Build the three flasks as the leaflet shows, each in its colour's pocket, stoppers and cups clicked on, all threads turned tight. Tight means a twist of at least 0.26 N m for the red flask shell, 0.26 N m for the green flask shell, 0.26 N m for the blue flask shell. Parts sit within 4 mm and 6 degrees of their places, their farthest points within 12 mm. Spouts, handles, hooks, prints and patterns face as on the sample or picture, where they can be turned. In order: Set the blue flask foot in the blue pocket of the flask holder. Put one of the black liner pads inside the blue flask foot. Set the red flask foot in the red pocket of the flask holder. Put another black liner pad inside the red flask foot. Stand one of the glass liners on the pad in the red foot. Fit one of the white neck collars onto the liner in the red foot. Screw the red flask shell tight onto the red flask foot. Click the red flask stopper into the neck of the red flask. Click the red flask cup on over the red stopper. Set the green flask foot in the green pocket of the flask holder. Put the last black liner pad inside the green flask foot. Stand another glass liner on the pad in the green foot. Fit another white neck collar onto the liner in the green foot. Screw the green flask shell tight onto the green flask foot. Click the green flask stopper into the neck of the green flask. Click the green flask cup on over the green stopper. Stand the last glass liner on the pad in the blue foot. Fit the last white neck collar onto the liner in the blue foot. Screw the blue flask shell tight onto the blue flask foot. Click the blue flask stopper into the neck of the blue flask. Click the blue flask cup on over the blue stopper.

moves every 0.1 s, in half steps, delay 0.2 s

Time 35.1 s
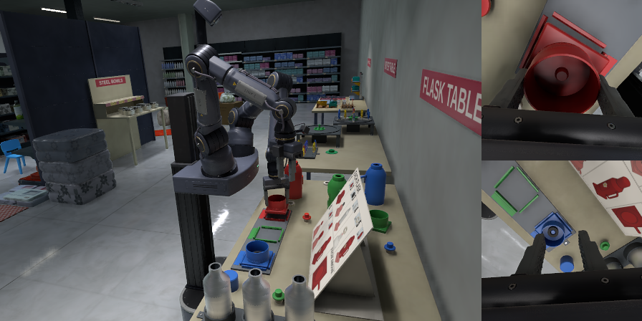C517 R531595501501600500561500420041e467497525 L529654575500600500401500489081e539525607

hold
hold
L500508503
L503518503
L501518501
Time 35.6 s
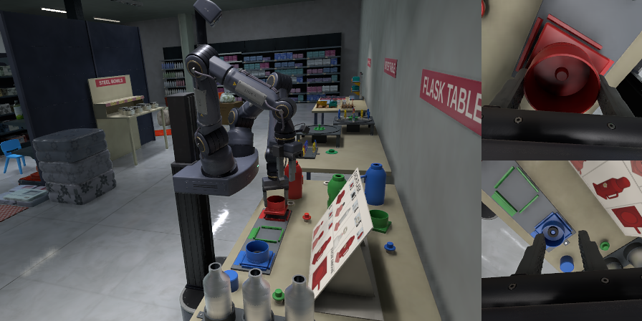C517 R531595501501600500561500421041e467497525 L529656575499600500401499489081e539526606

L500516503
L499512501
L499510501
L499512501
L499514501
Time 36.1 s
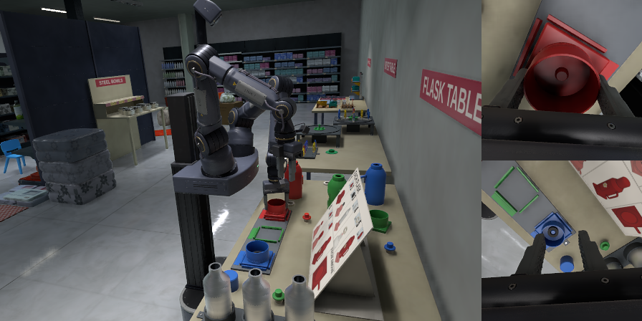C517 R531595502501600500561500421041e467497525 L529659575498600500401498489081e541529605

hold
hold
L499506501
L499496501
L499486501
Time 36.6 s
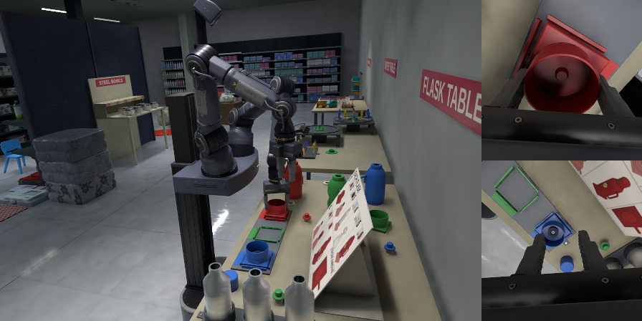C517 R531596501501600500561500421041e467497525 L530659575498600501401498489081e541529605

L497476503
L500478503
L500484503
hold
hold
